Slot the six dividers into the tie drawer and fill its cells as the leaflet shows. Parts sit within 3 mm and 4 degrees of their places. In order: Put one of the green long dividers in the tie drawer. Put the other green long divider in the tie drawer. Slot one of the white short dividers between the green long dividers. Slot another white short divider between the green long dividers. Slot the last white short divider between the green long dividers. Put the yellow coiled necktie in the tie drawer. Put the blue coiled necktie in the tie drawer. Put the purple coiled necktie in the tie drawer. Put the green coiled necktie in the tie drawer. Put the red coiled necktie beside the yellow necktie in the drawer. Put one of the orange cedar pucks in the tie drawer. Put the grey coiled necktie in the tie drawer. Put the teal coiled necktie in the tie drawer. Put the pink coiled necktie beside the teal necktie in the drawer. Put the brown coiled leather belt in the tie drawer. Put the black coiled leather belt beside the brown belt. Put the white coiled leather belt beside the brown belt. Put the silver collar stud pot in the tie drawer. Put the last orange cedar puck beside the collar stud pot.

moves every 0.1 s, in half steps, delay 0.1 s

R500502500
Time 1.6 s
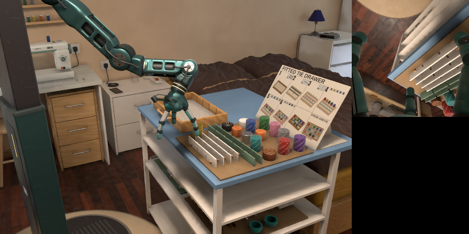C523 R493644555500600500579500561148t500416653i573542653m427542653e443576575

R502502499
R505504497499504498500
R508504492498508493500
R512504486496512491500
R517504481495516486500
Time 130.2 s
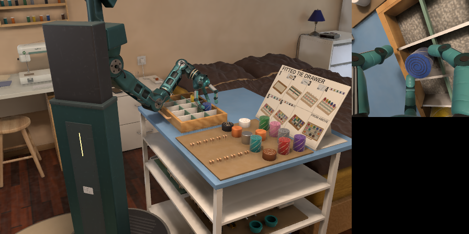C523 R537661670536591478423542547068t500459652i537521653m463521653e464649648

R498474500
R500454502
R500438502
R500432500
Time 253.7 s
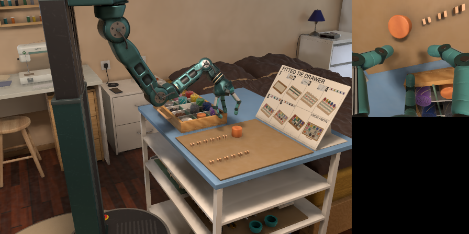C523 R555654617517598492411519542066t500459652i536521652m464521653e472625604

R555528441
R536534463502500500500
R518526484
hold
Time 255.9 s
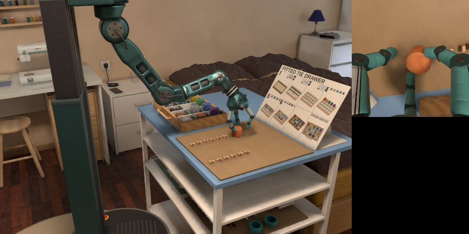C523 R566665606515599493412517544050t500468652i529517652m471517652e479622599

Rt500499499i496498498m504498498
Rt500506498i490494496m510494496
R500504500t500509499i489494497m512493497
R500502500t500508499i488493497m512493497
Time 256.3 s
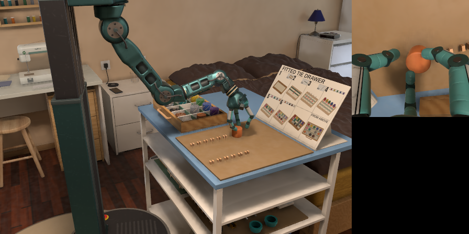C523 R566665605515599493412517544043t500473651i526515652m473516652e479622599

R500496500t500504499i487493496m513492496
R498474501t500503499i486492495m514492495
R495448505t500503498i485491494m515491494
R477426519500498500500
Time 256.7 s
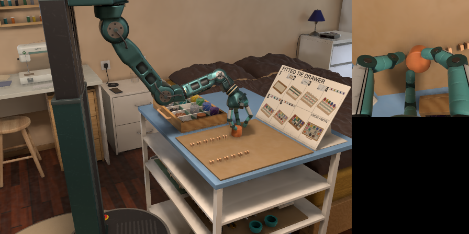C523 R566663606515599493412517544037t500481650i526515653m473515653e479622599

R453420534500496500500
R426436552500494500500
R408458566500494502500
R398482572500494502500
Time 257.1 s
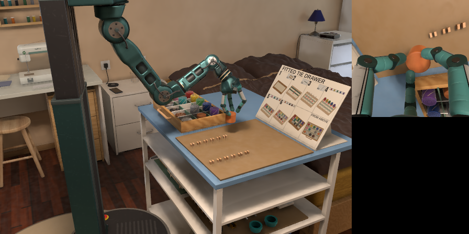C523 R557647612516598493411518542036t500483648i526515653m473515653e476623602

R397496576500494502500
R397502578500494502500
R398504580500494502500
R402504583500492502500
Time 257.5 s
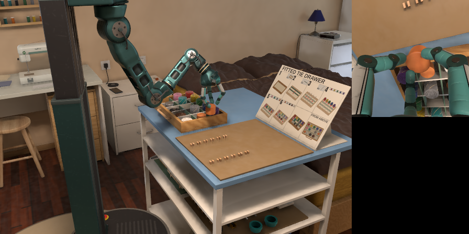C523 R535644628517598494409518538036t500483648i526515653m473515653e464628607

R405504588500492502500
R410504593500492502500
R417504597501492502500
R422504602501492502500
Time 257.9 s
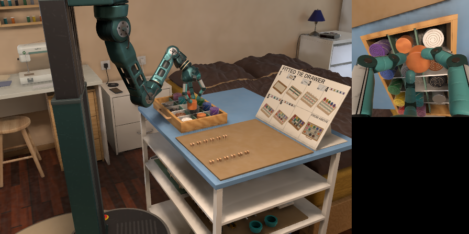C523 R512644650517598494407518531036t500483648i526515653m473515653e454629615

R427504608500492502500
R432502611500492502500
R438502613501492502500
R442504613501492502500
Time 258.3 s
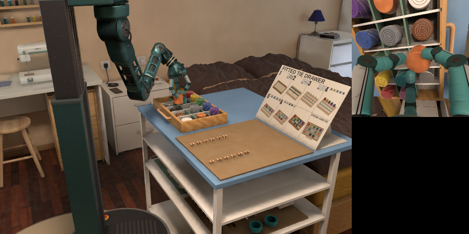C523 R498644670517598495405518527036t500483648i526515653m473515653e450625625

R444508612502492500500
R448514605502494500500
R455520594502494500500
R469528571
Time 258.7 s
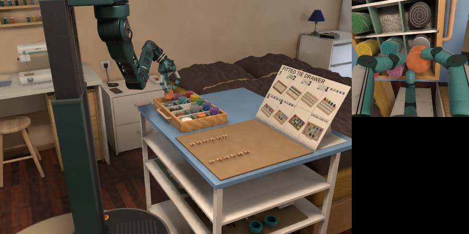C523 R486645694517598496404517522036t500483648i526515653m473515653e446616639

R479532544
R491522520502498500500
hold
hold
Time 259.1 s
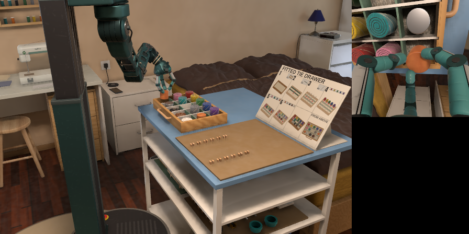C523 R480651704517598496404517520036t500483648i526515653m473515653e444611646

hold
hold
hold
hold
hold
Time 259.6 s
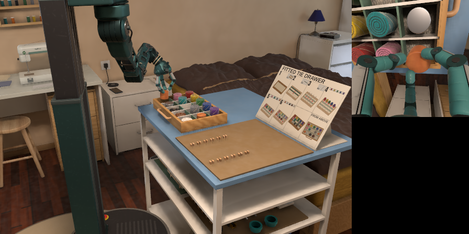C523 R480651704517599497403517519036t500483648i526515653m473515653e444611646

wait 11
R500514500498500500500
R500528502497500497500
R500540502497500497500
R501544502499500498500
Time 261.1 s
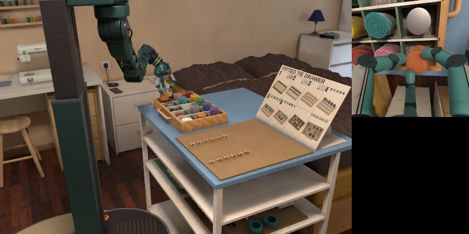C523 R480654704518598495404519519036t500483648i526515653m473515653e444611646

R502542500
R500532500500500500500
R500522500
R500514500
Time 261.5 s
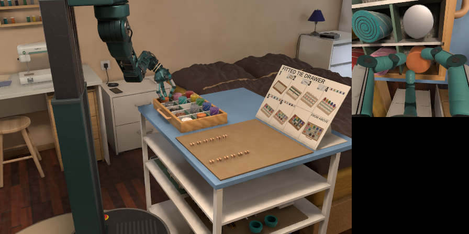C523 R481661704519598494404519519036t500483648i526515653m473515653e444611646

hold
hold
hold
hold
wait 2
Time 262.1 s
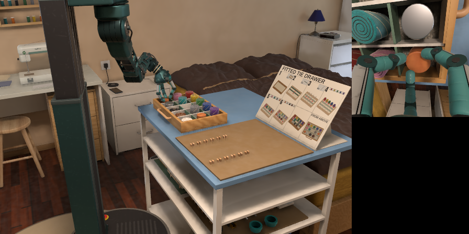C523 R481663704519598494404519519036t500483648i526515653m473515653e444611646

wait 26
Rt500496501i488493495m512493495
Rt500489503i497498498m504498498
Rt500483504i504502500m497502500
Rt500485503i505503500m495503500
Ri506503500m495503500
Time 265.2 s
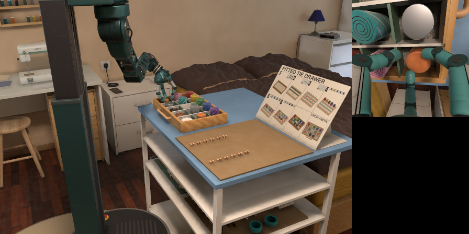C523 R481663704519598494404519519049t500467652i528516653m471517653e444611646

Ri503502500
Rm499500500
hold
R500482502
R498458501500496500500
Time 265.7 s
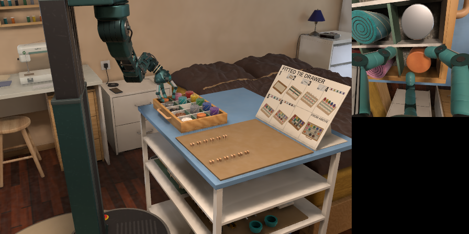C523 R481663704519598494404519519056t500464653i531518653m469518653e444611646

R480444507500478492500
R456442512500458484500
R439444514501442478500
R433450515504436476500
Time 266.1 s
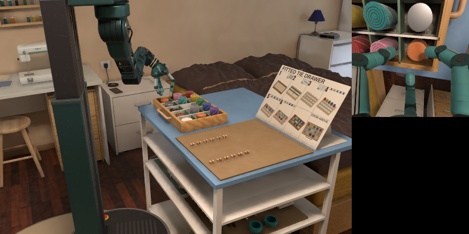C523 R476652706525597498403525504056t500464653i531518653m469518653e440614643

R433456515506434475500
R434460517508432477500
R439468516511436480500
R445476514512442482500
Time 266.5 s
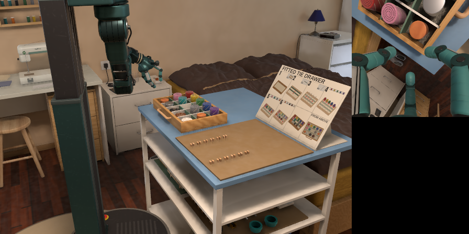C523 R462641710538591518418542460056t500464653i531518653m469518653e431622632

R456492510512454486500
R468506507510468492500
R483510504505482495500
R493506502502492499500
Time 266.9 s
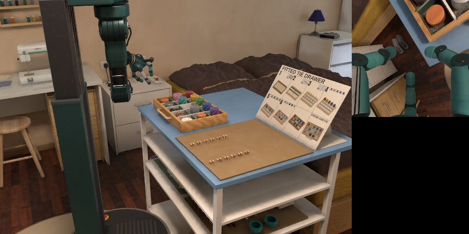C523 R453638713537585538441553440056t500464653i531518653m469518653e430628621

hold
hold
hold
hold
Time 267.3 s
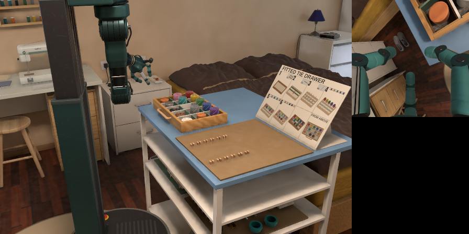C523 R452638713537584540443554438056t500464653i531518653m469518653e430629620

hold
hold
hold
hold
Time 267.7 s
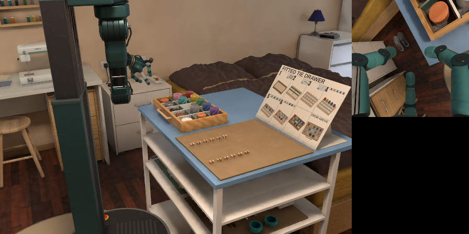C523 R452638713536584540443554438056t500464653i531518653m469518653e430629620

hold
hold
hold
hold
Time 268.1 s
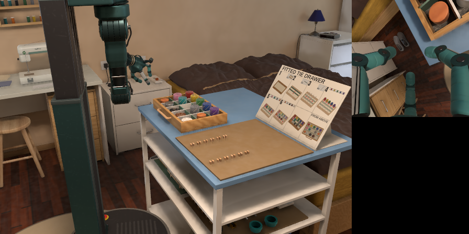C523 R452638713536584540443554438056t500464653i531518653m469518653e430629620

done
